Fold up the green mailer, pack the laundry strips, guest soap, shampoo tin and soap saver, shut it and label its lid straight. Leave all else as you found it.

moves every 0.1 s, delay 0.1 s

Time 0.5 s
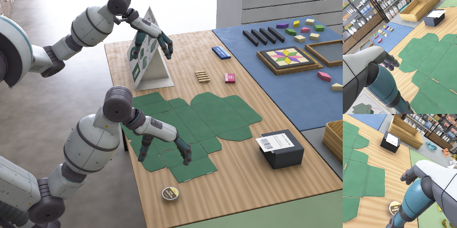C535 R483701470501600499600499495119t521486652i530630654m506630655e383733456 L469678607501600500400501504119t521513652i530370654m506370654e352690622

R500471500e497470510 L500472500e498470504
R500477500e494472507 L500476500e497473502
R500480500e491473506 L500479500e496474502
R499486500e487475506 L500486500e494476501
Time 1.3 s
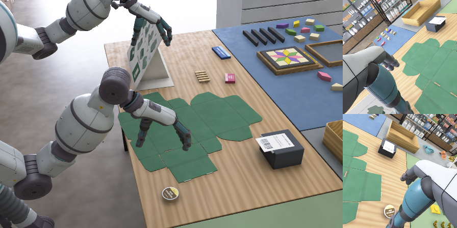C535 R482688470500600500600500495119t521486652i530630654m506630655e376712462 L469665606500600500400500504119t521513652i530370654m506370654e348669624

L501497500500500500500
R500498500500500500500
B499501504
B497503515
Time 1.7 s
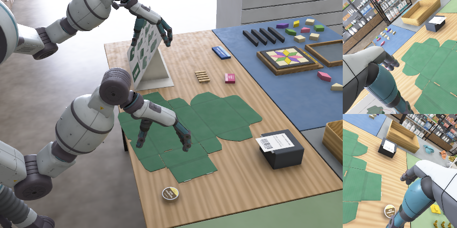C535 R483688470500600500600500495119t521486652i530630654m506630655e376712462 L469665607500600500400500504119t521513652i530370654m506370654e348669624

B494507531
B490511546
B487513558
B485515565
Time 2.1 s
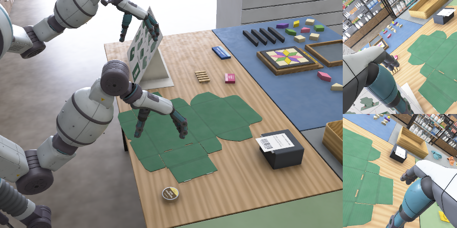C535 R479688489500600500600500506119t521486652i530630654m506630655e374712469 L451665623500600500400500494119t521513652i530370654m506370654e333669628

L498499500 B485516569
B485515569
B486514565
B488512557
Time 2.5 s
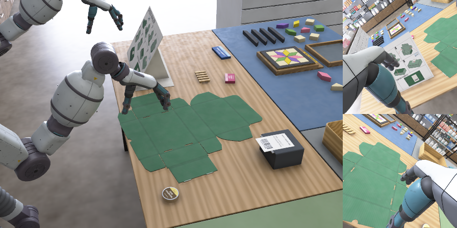C535 R464688526501600499597500526119t521486652i530630654m506630655e367712484 L410665652501600499404500474119t521513652i530370654m506370654e294669631

B490510545
B493507530
B497503514
hold
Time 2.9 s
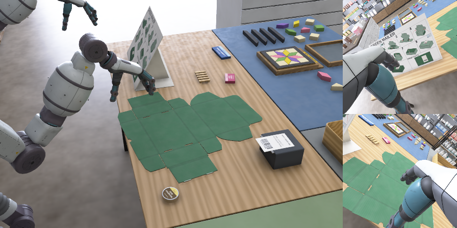C535 R452687546501600499593499538119t521486652i530630654m506630655e360712494 L382665664501600499408501462119t521514652i530370654m506370654e266669629

hold
hold
hold
hold
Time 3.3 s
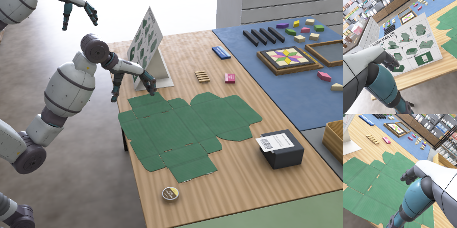C535 R453688545500600500593500537119t521486652i530630654m506630655e360712494 L384665663500600500407500462119t521514652i530370654m506370654e266669629

hold
Li498500500m500515500
Li495500500m500548488
Li493500499m502569459
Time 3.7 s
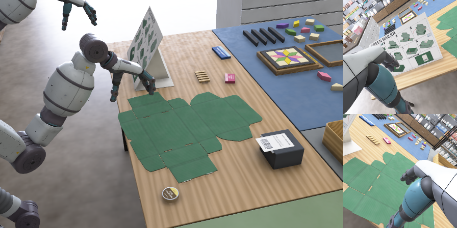C535 R453688545501600500593499537119t521486652i530630654m506630655e360712494 L384665663500600500407500462118t521514652i529370654m506379655e266669629

Li494500499m503556442
Lm503527453
R500500500
hold
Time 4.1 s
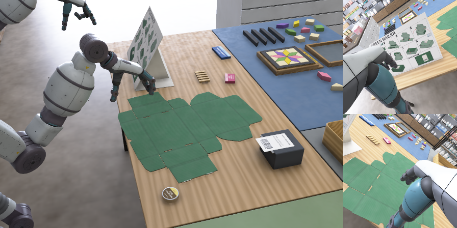C535 R453688545501600500593499537119t521486652i530630654m506630655e360712494 L383665664500600500407500462085t521514652i522371653m509445596e266669629

Lm500500498
hold
Ri499500500m500498500
Ri497500500m500476498
Ri494500500m500446482
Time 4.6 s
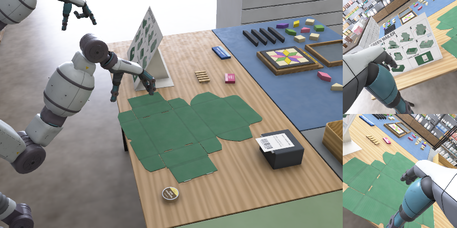C535 R453688545501600500593499537119t521486652i529630654m506629654e360712494 L384665663500600500407500462085t521514652i522371653m509446593e266669629

Ri493500499m502433454
Rm503451448
Rm502479463
hold
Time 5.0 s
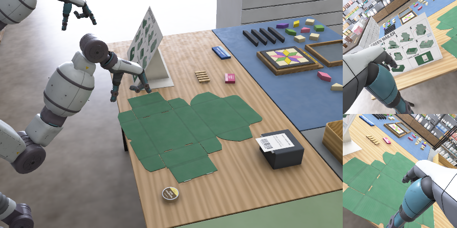C535 R453688545501600500593499537085t521486652i522626654m508557606e360712494 L384665663500600500407500462085t521514652i522371653m509446593e266669629

Rm500498492
Rm500500494
hold
hold
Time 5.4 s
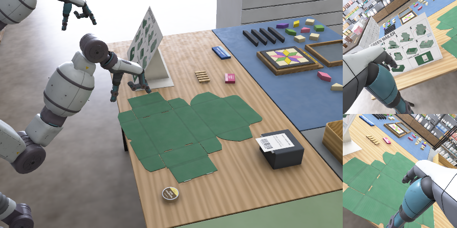C535 R453688545501600500593499537083t521486652i522626654m508554594e360712494 L384665663500600500407500462085t521514652i522371653m509446593e266669629

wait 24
R500499501
R501498502501500500500e504501497
R501497504502501499500e508502494
R502495505503501499500e510503492
R502493507504501499500e513503491
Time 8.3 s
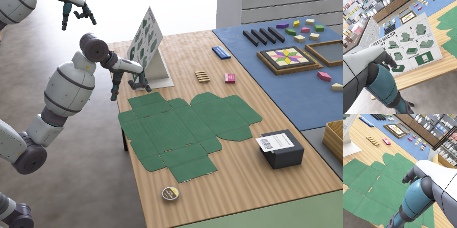C535 R453687546501600502593498537083t521486652i522626654m508555593e363713492 L384665663500600500407500462085t521514652i522371653m509446593e266669629

R502491509505502499500e517502489
R502492509505502500500e519503486
R501491510506502500500e522503485
R501491511507502500500e525503482
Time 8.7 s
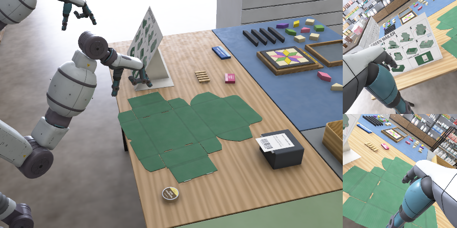C535 R454683550503600508594495534083t521486652i522626654m508555593e369714488 L384665663500600500407500462085t521514652i522371653m509446593e266669629

R501492511507503500500e527502480
R501491511507503501500e530500478
R500493511507503502500e532499476
R499494509507503502500e533497474
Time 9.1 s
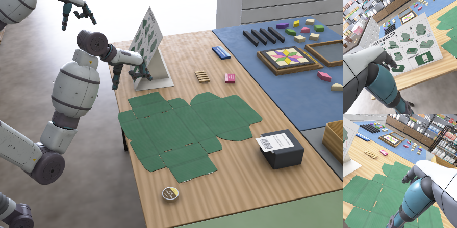C535 R454679555503599517595492530083t521486652i522625654m508555593e381714480 L384665663500600500407500462085t521514652i522371653m509446593e266669629

R499496507507503503500e535496472
R499498506507504504500e536494470
R499501504506505505500e537491468
R499502501506506506500e538488467
